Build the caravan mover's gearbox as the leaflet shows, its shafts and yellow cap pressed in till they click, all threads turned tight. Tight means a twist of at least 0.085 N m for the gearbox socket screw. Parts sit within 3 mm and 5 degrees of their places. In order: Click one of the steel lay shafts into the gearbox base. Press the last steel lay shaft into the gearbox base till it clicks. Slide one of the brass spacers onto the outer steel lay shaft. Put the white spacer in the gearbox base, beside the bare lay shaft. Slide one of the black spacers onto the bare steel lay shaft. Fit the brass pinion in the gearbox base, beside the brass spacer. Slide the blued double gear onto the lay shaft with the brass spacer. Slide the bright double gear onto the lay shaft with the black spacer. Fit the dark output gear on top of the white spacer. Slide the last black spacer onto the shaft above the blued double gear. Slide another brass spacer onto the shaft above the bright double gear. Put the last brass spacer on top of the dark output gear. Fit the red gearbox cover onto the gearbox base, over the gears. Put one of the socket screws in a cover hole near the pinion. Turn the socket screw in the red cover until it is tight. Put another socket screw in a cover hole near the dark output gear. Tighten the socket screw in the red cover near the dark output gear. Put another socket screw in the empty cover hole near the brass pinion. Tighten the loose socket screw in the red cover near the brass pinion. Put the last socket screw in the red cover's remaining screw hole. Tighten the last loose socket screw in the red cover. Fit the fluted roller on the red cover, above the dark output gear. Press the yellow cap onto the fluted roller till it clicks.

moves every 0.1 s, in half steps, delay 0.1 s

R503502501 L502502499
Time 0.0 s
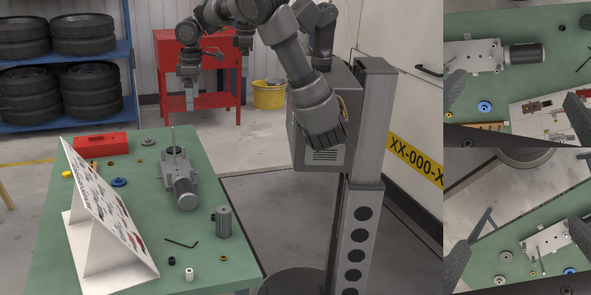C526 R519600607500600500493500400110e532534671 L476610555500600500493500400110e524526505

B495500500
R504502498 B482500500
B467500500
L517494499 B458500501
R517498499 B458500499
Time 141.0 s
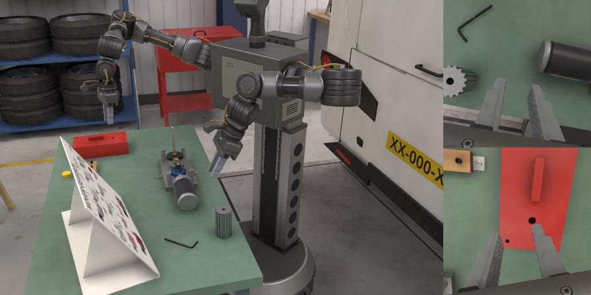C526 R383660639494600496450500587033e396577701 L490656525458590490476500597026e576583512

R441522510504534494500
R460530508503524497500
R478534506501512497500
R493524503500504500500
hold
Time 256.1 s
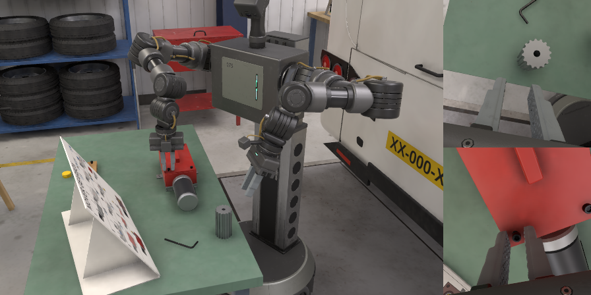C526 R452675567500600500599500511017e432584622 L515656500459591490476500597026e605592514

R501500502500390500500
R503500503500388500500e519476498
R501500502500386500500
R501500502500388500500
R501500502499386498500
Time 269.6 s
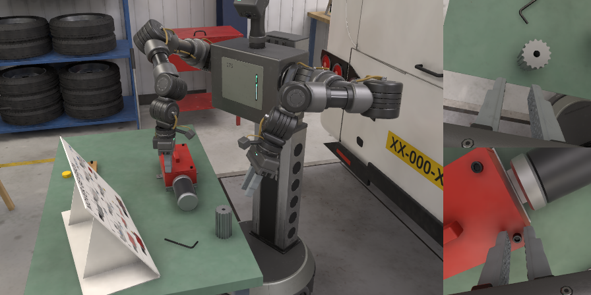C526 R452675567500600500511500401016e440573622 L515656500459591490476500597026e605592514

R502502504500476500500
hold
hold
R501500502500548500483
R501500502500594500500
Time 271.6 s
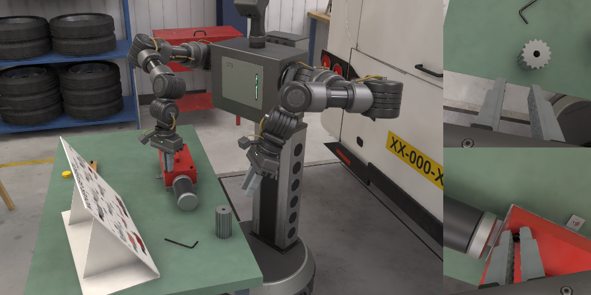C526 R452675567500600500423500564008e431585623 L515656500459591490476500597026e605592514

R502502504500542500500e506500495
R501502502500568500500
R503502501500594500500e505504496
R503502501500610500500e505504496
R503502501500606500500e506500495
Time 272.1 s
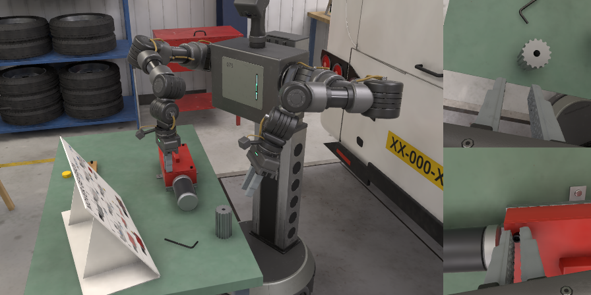C526 R452675567500600500470500595008e431586622 L515656500459591490476500597026e605592514

R503502501500582500500
R503502501500554500500
R503502501500540500500e501508497
R503502501500538500500e505498497
R503502501500538500500e507494497
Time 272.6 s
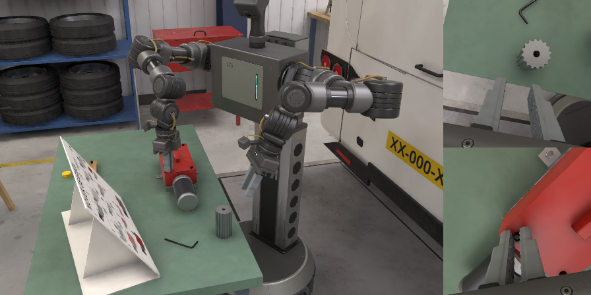C526 R452675567500600500537500593008e431586622 L514656500459591490477500597026e605592514

R503502501500542500500
R503502501500566500500e501506497
R503502501500594500500e501508497
R503502501500610500500e500504500
R503502501500608500500e499508498
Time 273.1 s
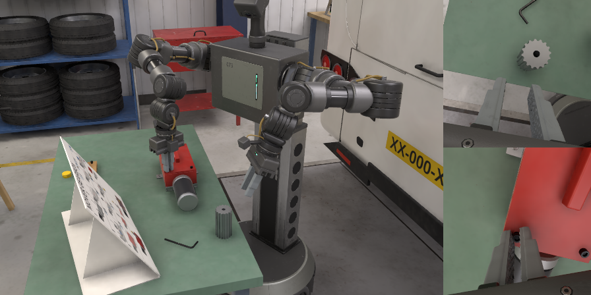C526 R452675567499600500581500559008e432586622 L515656500459591490476500597026e605592514

R503502501500582500500
R503502501499554498500e499506498
R503502501499542498500e502498499
R503502501500538500500
R503502501500536500500
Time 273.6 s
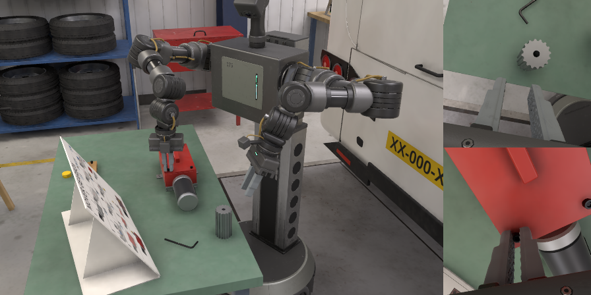C526 R452675567500600501600500494008e432586622 L515655500459591490476500597026e605592514

R503502501500526500510
R501502502500476500509
R501502502500420500500e511482499
R501502502500394500500
R501500502497388499500
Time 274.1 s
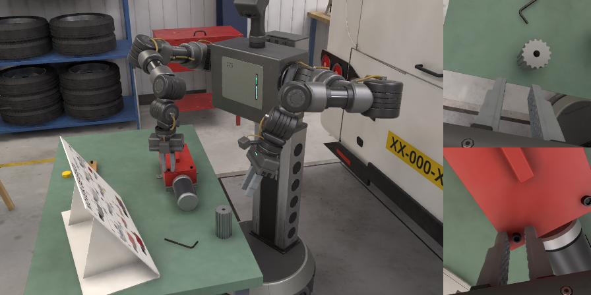C526 R452676567500600501600500504017e432585622 L515656500459591490476500597026e605592514

R502500504499386498500e515476500
R501500502500386500500
R501500502498388501500
R501500502500388500500
R501500502500388500500
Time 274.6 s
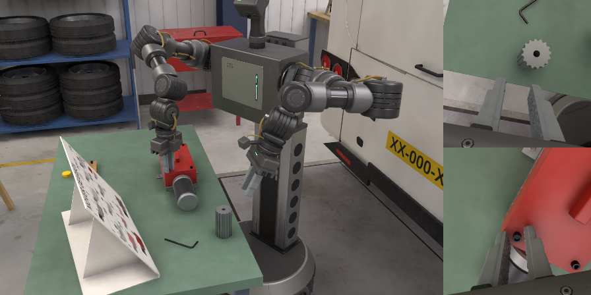C526 R452676567500600500547500588017e436578622 L515656500459591490476500597026e605592514

R501500502500388500500e505498497
R502500504500388500500
R501502502500388500500e499506498
R501500502500388500500
R501500502499388498500e497504499
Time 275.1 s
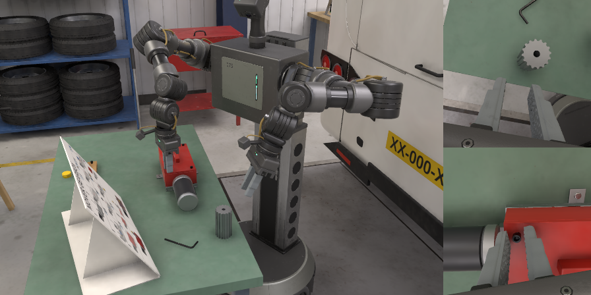C526 R452675567500600501448499585017e439575622 L515656500459591490476500597026e605592514

R503500501499386498500e493510499
R501502502498388501500
R501502502498386501500e501504497
R503500503500388500500e495512498
R502500504500388500500
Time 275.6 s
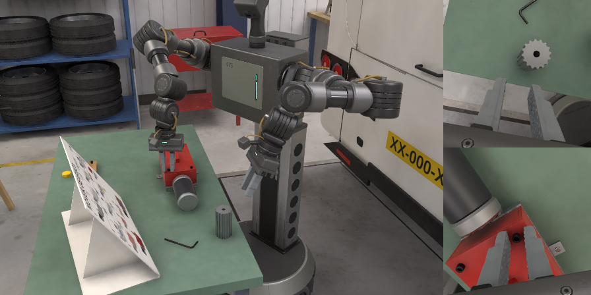C526 R452675567500600500400500498017e438574622 L515656500459591490477500597026e605592514

R501502502500388500500e503504497
R501500502500386500500e498510496
R501500502500388500500e495512498
R501500502500388500500
R502502504500388500500e503504497
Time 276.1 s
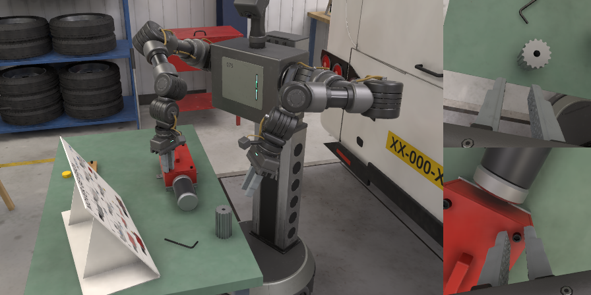C526 R452675567500600500451500413017e438575622 L515656500459591490476500597026e605592514

R503500503500386500500
R501500502500402500482
R501500502500480500500
R503502503500562500500
R501502502500604500500
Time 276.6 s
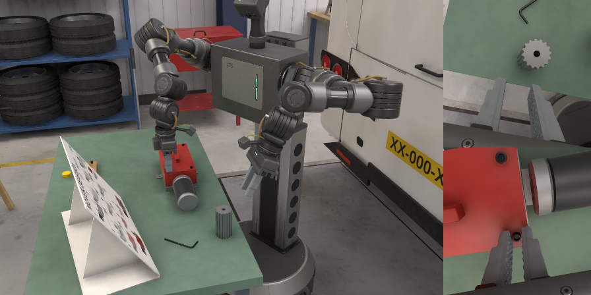C526 R452675567500600500525500403009e440573622 L515656500459591490476500597026e605592514

R501502502500614500500
R501502502500616500500
R501502502500608500500
R501502502500582500500
R501502502498554501500
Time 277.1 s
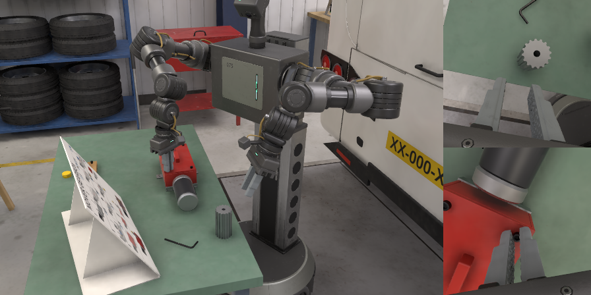C526 R452675567500600500433500426008e435580622 L515656500459591490476500597026e605592514

R501502502498540501500
R501502502500538500500
R501502502500538500500
R503502501500542500500
R501502502500566500500
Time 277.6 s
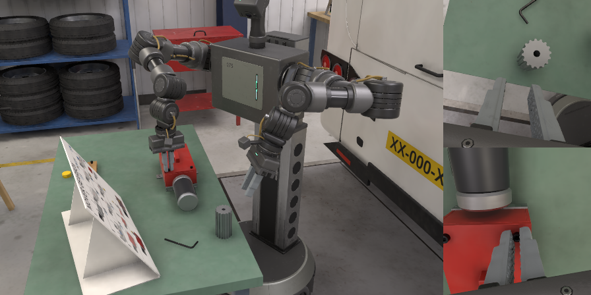C526 R452675567500600500408500461008e433583622 L515656500459591490476500597026e605592514

R501502502500596500500e495516498
R501502502500608500500e498512496
R501502502500612500500e501504497
R501502502500614500500e503504497
R501502502501612502500e505504496
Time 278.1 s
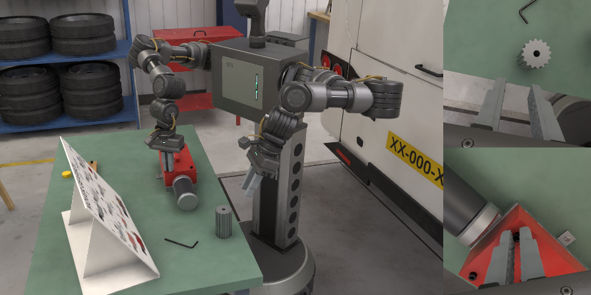C526 R452675567500600500409500542008e431585622 L515656500459591490476500597026e605592514

R501502502501612502500e503508497
R501502502501612502500e503506497
R501502502500614500500e503504497
R501502502500612500500e503504497
R501502502501614502500e505502496
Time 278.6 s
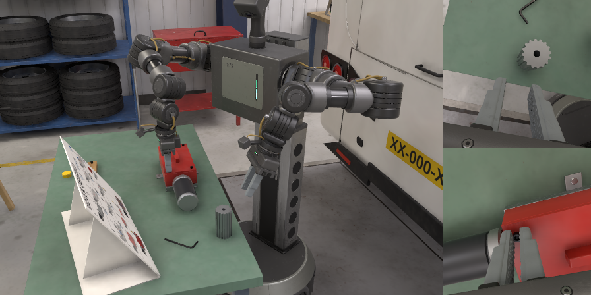C526 R452675567500600500490500599008e432586622 L515655500459591490476500597026e605592514

R501502502501612502500e503504497
R501502502500614500500e503504497
R501502502500614500500e502502499
R501502502500612500500e501506497
R501502502500612500500e502508495
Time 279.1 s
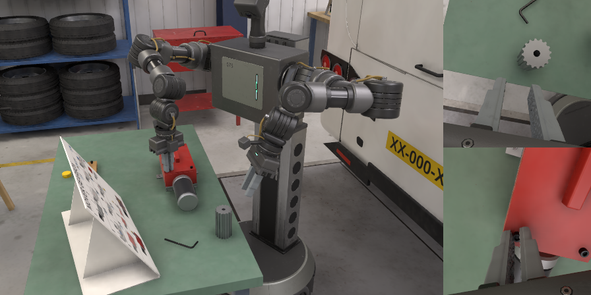C526 R452675567500600500581500559008e432585622 L515656500459591490476500597026e605592514

R501502502500612500500e500510496
R501502502500606500500
R501502502500568500500
R501502502500524500500
hold
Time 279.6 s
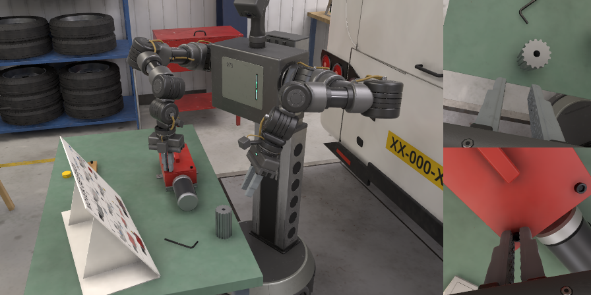C526 R452675567501600500596500473008e431588622 L515656500459591490476500597026e605592514

hold
R501502502500454500510
R501502502500406500509e514478498
R501502502498386501500
R503500501498386501500
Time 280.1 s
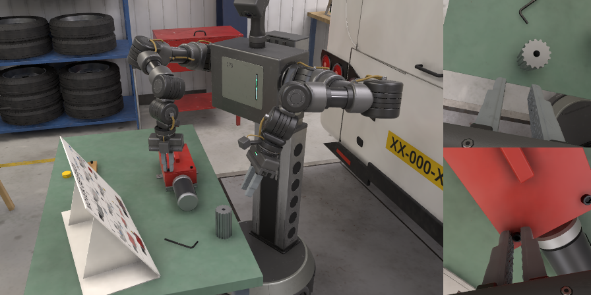C526 R452676567501600501600499503017e432586622 L515656500459591490476500597026e605592514

R503500503500388500500
R502500504500388500500e520474495
R502502504500388500500
R501500502498388501500
R501500502500388500500
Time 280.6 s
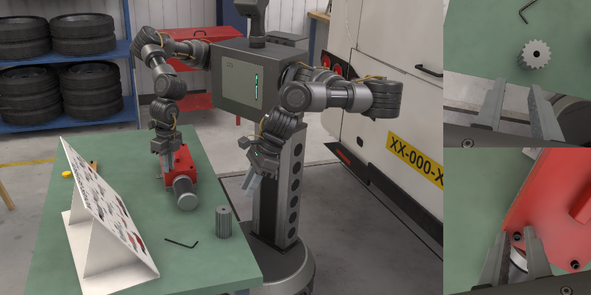C526 R452676567500600501547500588017e436578622 L514655500459591490476500597026e605592514

R501500502500388500500e512492497
R501500502500388500500e502502499
R501500502500388500500
R501502502500388500500e500502500
R502502504500386500500e497506499
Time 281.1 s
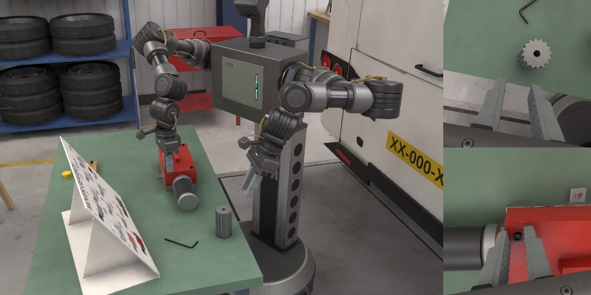C526 R452675567500600500449500586017e439575622 L515656500459591490476500597026e605592514

R501500502499388498500e497506499
R501500502500386500500e499504498
R501500502498388501500e499506498
R503502501500388500500e499506498
R501502502500386500500e499506498
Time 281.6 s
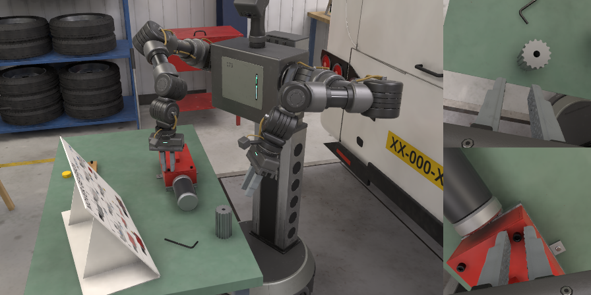C526 R452675567500600500400500499017e438575622 L515656500459591490476500597026e605592514

R502500504500388500500e499504498
R502500504500386500500e499504498
R501500502500388500500e501506497
R501502502500388500500e498510496
R503500501500388500500e501506497
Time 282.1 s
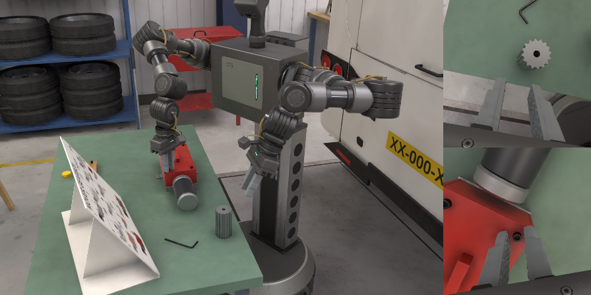C526 R452675567500600500451500413017e438575622 L515656500459591490476500597026e605592514

R501500502500386500500e503502497
R502502504500402500483
R502500504500480500500
R501500502500562500500
R501500502500606500500
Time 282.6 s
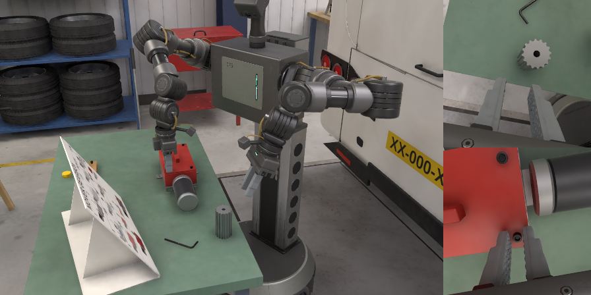C526 R452675567500600500526500403009e439574622 L515656500459591490476500597026e605592514

R501500502500614500500
R501502502500614500500
R501502502500612500500
R501502502500614500500
R501502502500614500500
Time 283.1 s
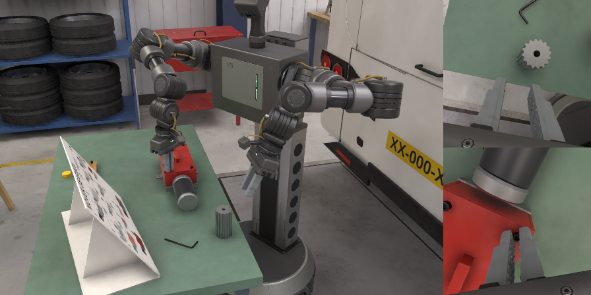C526 R452675567500600500432500426007e434581622 L515656500459591490476500597026e605592514

R501502502500612500500
R502502504498614501500e498512496
R502502504498612501500e504498498
R502502504500606500500e505502496
R502502504500580500500
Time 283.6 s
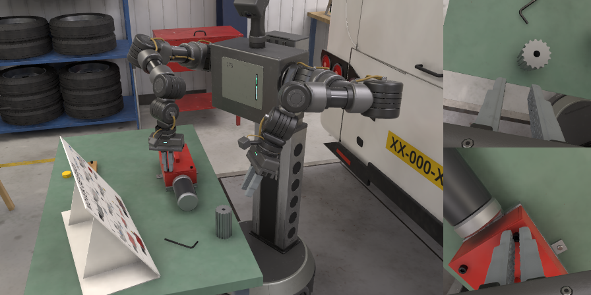C526 R452675567500600499403500523007e431585623 L515656500459591490476500597026e605592514

R502502504500554500500e506504493
R501500502500490500500e505502496
hold
hold
hold
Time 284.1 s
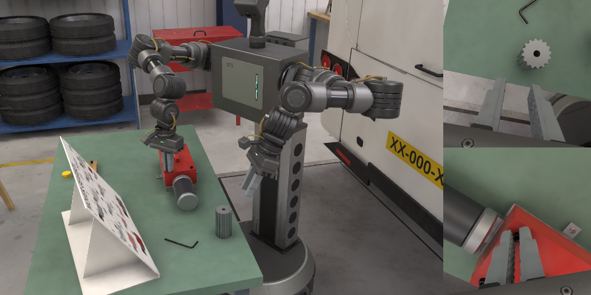C526 R452675567500600500412500548007e431586622 L515656500459591490476500597026e605592514

hold
R501502502500506500500
R501502502500510500500
hold
hold
R501500502500502500510
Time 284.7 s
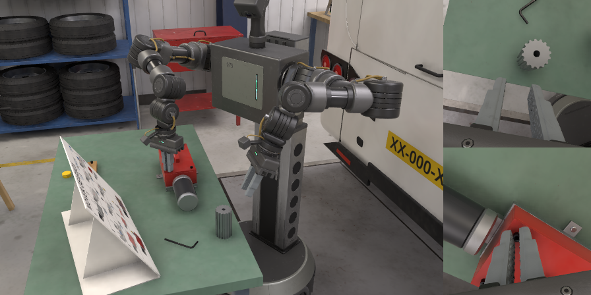C526 R452675567500600500414500551007e431586622 L515656500459591490476500597026e605592514

hold
hold
hold
hold
R502486504 L499490503
R494472507498498501512e500476509 L491482504499500503538
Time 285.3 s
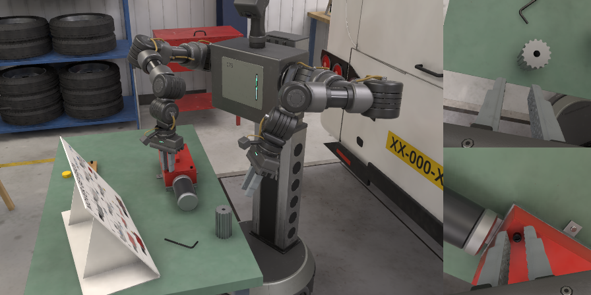C526 R452675567500600500415500552017e431586622 L515656500459591490476500597026e605592514

R465476520498494501500e480474524 L465494510497500508500
R435490537500490500500e460486538 L441512514497500512500
R414500547501488497500e448494549 L427528514496500515500
R406508550501486497500 L431536512496500515500
R408508549500484500500 L458536509
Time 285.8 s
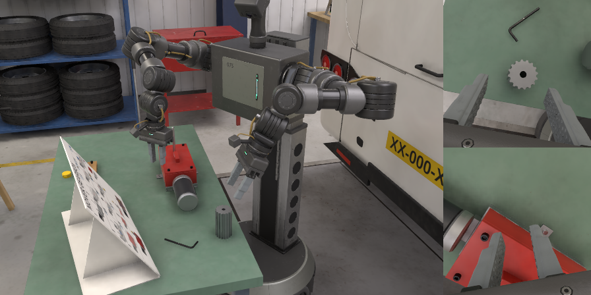C526 R440671573500600500411500546029e424581631 L504656502452587488477500597064e599592513

R410506553499484503500 L485530505500500504500
R412504552499486503500 L499518503
R411504550500486500500
R406506550500484500500
R406508550500484500500
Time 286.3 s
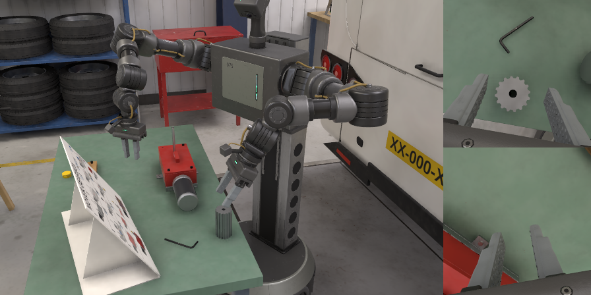C526 R415672586500600499406500534029e411580645 L498663503449585488476500597064e595595511

R409506551500486500500
R409506551500486500500
R410506548501486502500
R408508549501486502500e481522522
R412510547500486500500e481532520
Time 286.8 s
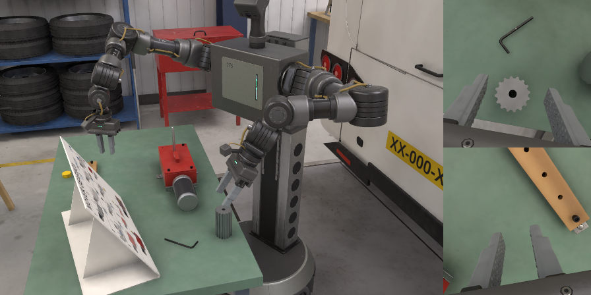C526 R390674599500600499402501520029e404581657 L498663503449585488476500597064e595595511

R422516545500488500500e483536515
R448524531501492502500
R478530515
R495522504501498502500
hold
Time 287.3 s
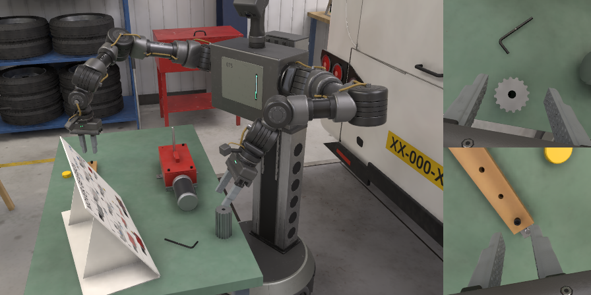C526 R372679608501600500401501511029e400588661 L497663503449585488477500597064e595595511

hold
R503500503498500501500
hold
hold
hold
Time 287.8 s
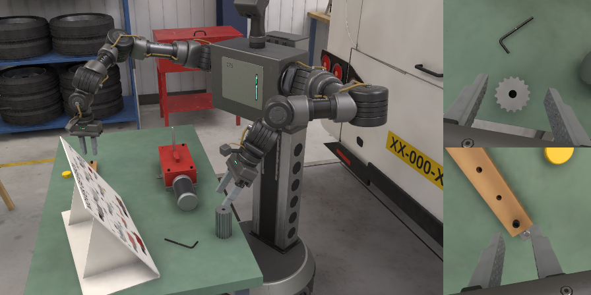C526 R372680608500600499401500511029e399589662 L498663503449585488476500597064e595595511

hold
R503500501
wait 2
R503512503
R505526502
R503536501
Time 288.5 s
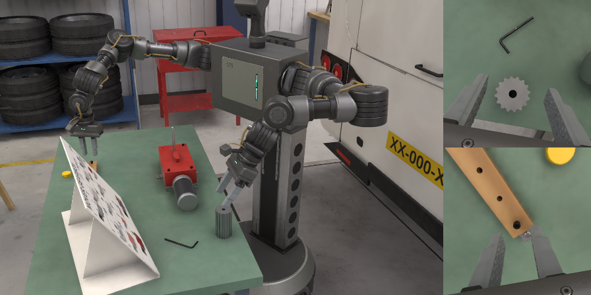C526 R373682608500600500401500511029e399589662 L498663503449585488476500597064e595595511

R503536501e495544489
R503528501e496540491
R502520504e499526489
Re503510488
R503502501
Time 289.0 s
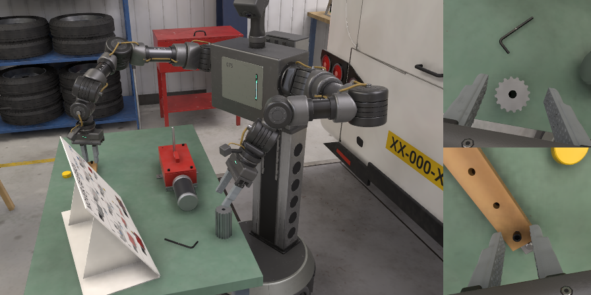C526 R373689608500600500401500511029e398596661 L498663503449585488476500597064e595595511

hold
R503500503500500500470
hold
hold
hold
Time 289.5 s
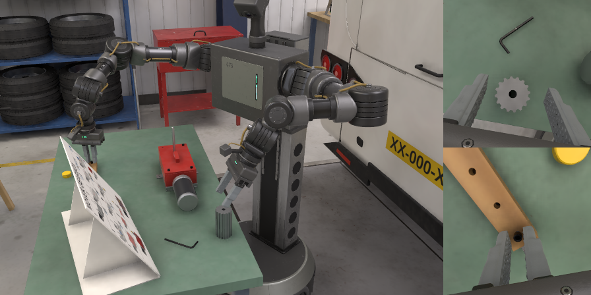C526 R373689607500600500401500511009e398596661 L498663503449585488476500597064e595595511

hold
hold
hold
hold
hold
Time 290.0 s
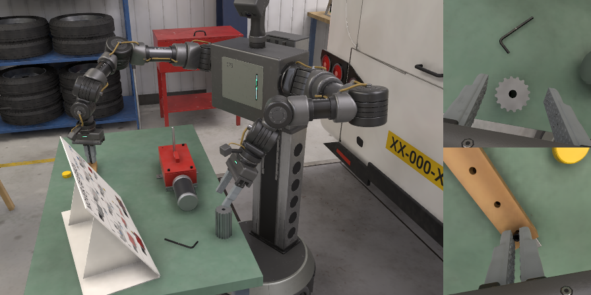C526 R373688608500600500401500511007e398596662 L498663503449585488476500597064e595595511

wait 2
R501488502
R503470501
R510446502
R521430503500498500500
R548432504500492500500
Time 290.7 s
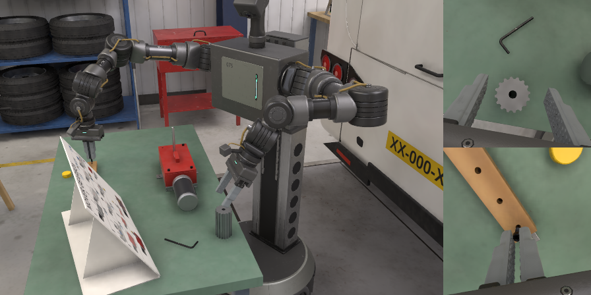C526 R373682607500600499401500511008e398592662 L497663503449585488476500597064e595595511

R574446508500490500500
R595466509500486500500
R604480509502486499500
R607486508502484499500e510474498
R607488508501484497500e515464491
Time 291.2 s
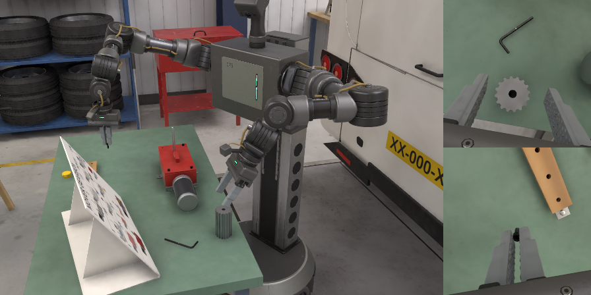C526 R393669609499600499400499501007e399582669 L498663503449585488477500597064e595595511

R609488507501484497500e516470486
R609488507501486497500
R607488508500486500500
R607488508500484500500
R607492508501484497500
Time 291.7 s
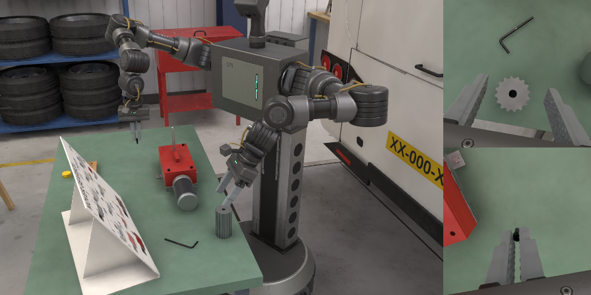C526 R421666611499600499401499487007e403575666 L498663503449585488476500597064e595595511

R598498507501486497500
R566514505
R532528503500496500500
R512522501
R503510503
